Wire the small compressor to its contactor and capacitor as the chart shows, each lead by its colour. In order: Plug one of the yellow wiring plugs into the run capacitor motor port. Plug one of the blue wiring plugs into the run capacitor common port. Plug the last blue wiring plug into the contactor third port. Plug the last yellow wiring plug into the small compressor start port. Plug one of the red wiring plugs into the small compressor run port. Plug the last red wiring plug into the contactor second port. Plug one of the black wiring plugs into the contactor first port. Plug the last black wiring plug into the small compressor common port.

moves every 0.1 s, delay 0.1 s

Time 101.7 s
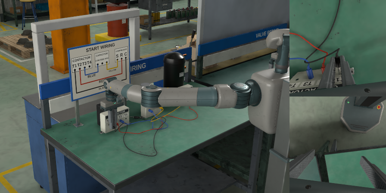C523 R704704809500600500409500459128e778668834 L453754753500600500423500436014e506679686

hold
L498499503
L495499507
L493499510500500501500
L491499512501500502500
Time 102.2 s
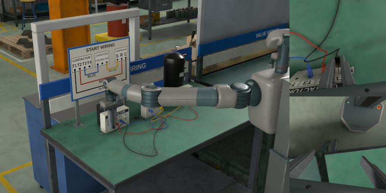C523 R704704809500600500409500460128e778668834 L452754754500600500423500436014e506679688

L490499512502500502500
L490498512503500503500
L490498512
L490499512
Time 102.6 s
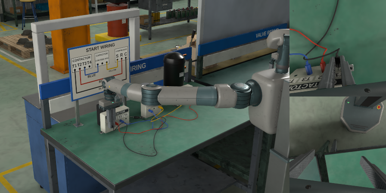C523 R704704809500600500409500459128e778668834 L450754756501600500423500436014e506679693

hold
hold
hold
hold
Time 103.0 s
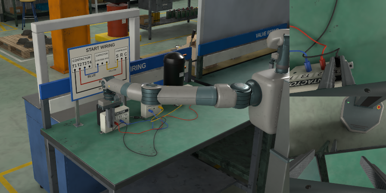C523 R704704809500600500409500459128e778669834 L449754757499600500423500436014e506679694

L499499502502500501500
L502498499500500500500
L503498498
hold
hold
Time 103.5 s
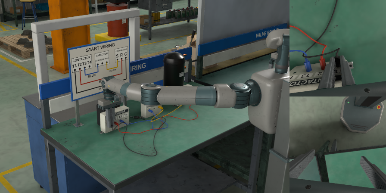C523 R703704810500600500409500460128e778668834 L449754757499600500423499436014e506679693

hold
L502499499501500500513
hold
L502498499
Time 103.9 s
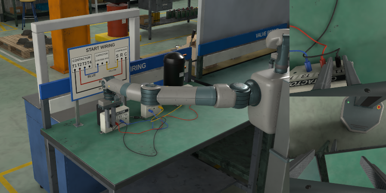C523 R704704810500600500409500460128e778668834 L449754757500600500423500436027e506679693

hold
L503492498
L505480495
L509463493e501486490
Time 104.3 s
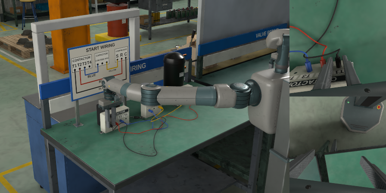C523 R704704809500600500409500460128e778668834 L450753757500600501423500436027e506679692

L515446493
L526442503500496500515
L537449519499490500500
L546467538499482499500
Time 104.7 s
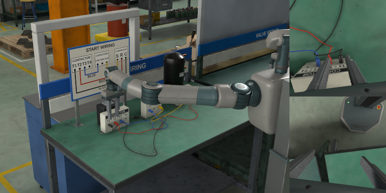C523 R704704809500600500409500460128e778669834 L455736756499600501425500434042e506674687

L549486552499476499500
L550500559500472499500e499493537
L551508561500470500500e500494542
L550510562500470500500e502494546
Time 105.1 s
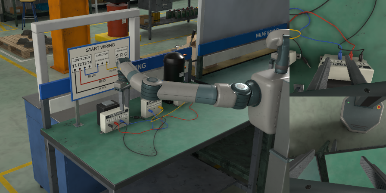C523 R704704810500600500409500460128e778669834 L471732773499600500446500416042e506671694

L548512563500471499500e504497552
L538514562501476499500
L524518559501483499500
L510519549501490500500
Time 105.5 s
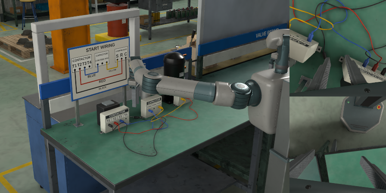C523 R704704810500600500409500459128e778668834 L487737797500600499477499403042e508670714

L499517536
L495512521
L496506509
hold
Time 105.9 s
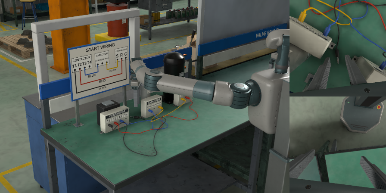C523 R704704810500600500409500459128e778668834 L487742806500600499481499402042e510672724

L500499500
hold
hold
L500509499500501500485
L500519499500502500500
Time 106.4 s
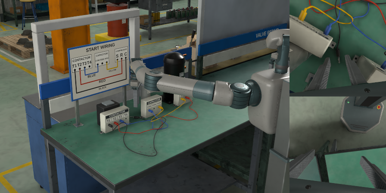C523 R704704810500600500409500460128e778668834 L486742807500600500481500402042e511672725

L500532498500503500500
L500538498500503500500e501514504
L501539498500503500500
L501536499
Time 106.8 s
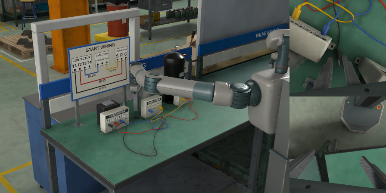C523 R704704810500600500409500460128e778669834 L486752807500600500478500402027e510676725

L501528499
L501521499
L501512499
hold
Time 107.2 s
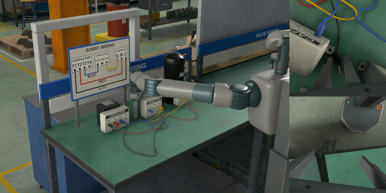C523 R704704810500600500409500460128e778669834 L486763807500600500476500403027e511681726

hold
hold
L501499499500500500473
hold
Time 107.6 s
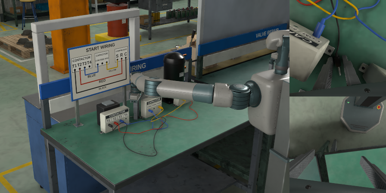C523 R704704810500600500409500459128e778669834 L486764807500600500476500403027e511681726

hold
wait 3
L501488496
L502475493
L504460488
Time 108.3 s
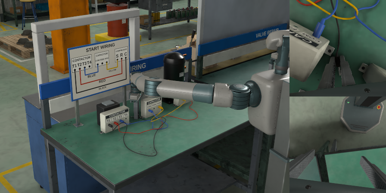C523 R704704810500600500409500460128e778669834 L486764806500600500476500403014e511681726

L509452483
L515450478500501500500
L521453474e496479470
L528459470500503499500
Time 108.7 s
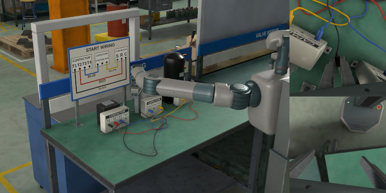C523 R704704809500600500409500459128e778669834 L488749802499600500476500403014e509675719

L534466467499504499500
L541473467499506499500
L545478471499508499500
L550483480499509499500
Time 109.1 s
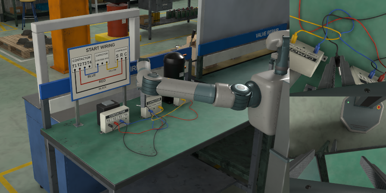C523 R704704809500600500409500460128e778669834 L498737791499600500472500404014e507670706

L554486491499510499500
L555491506500511500500e502491514
L554495517500512500500
L552498526500512499500
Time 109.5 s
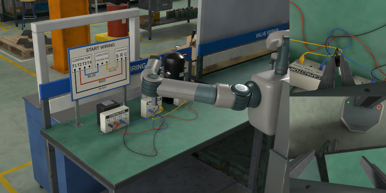C523 R704704809500600500409500460128e778669834 L515732787499600500461500408014e507669702

L550500531500512499500
L548501533500512499500
L548502534500513499500
L547501534500513499500e513494549
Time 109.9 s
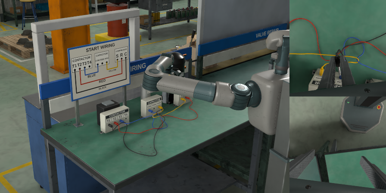C523 R704704810500600500409500460128e778669834 L532732797499600500449499414014e509666715

L548501535501512499500e515492548
L547502535501512500500e517494549
L547503535501511500500e519499550
L547505536500511499500e521501550
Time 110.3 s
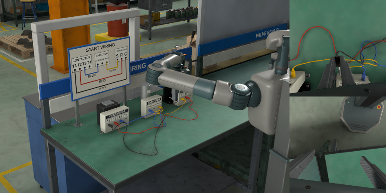C523 R704704810500600500409500459128e778669834 L548733808499600500436499423014e514664731

L546506537501509499500e524502551
L545507538501508499500e526503550
L544508538501507499500e528504549
L543509538501506499500
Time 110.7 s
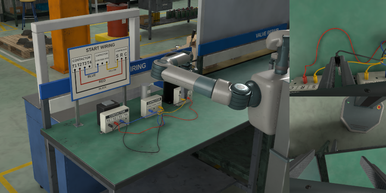C523 R704704810500600500409500460128e778669834 L563736821499600500428499431014e522664747

L542509539501505499500
L541510540501503500500
L540512540
L535515542
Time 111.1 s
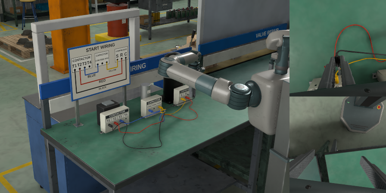C523 R704704810500600500409500460128e778669834 L578739834500600500423499436014e532666763

L528519543e537514539
L515524543e534515533
L503527541
L494525533
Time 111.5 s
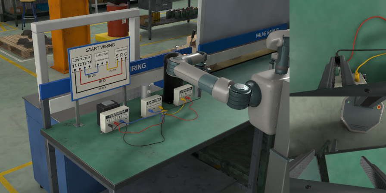C523 R704704810500600500409500460128e778669834 L588746849499600499423499436014e545670776

L490520523
L491511512
hold
hold
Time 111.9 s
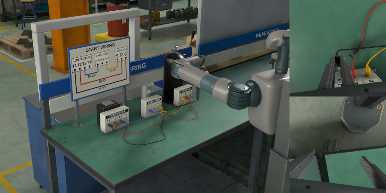C523 R704704810500600500409500460128e778669834 L586753858500600500423499436014e551675782

hold
hold
hold
hold
hold
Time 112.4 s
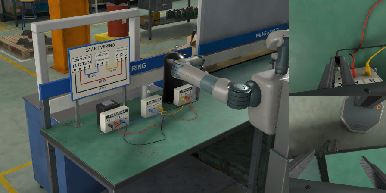C523 R704704810500600500409500460128e778669834 L586754859499600500423500436014e551676782

L499500498
hold
L499500498
L499499498
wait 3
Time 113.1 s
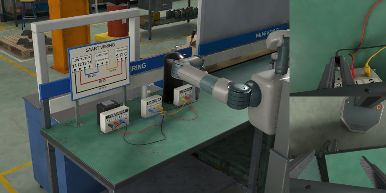C523 R704704810500600500409500460128e778669834 L586754859499600500423500436014e550676781

L500498503
L499498507
L498499508
L497499507
L495499505
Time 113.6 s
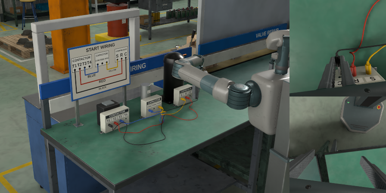C523 R704704810500600500409500459128e778669834 L585754861499600500423500436014e552676783

L495499505
hold
hold
hold
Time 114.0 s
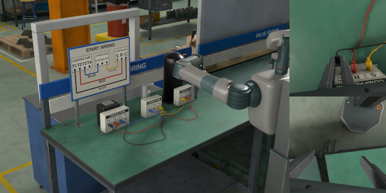C523 R704704810500600500409500460128e778669834 L584754863500600500423500436014e553677783

L499499499
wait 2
L497499502
L494499505
L491499509501500501500
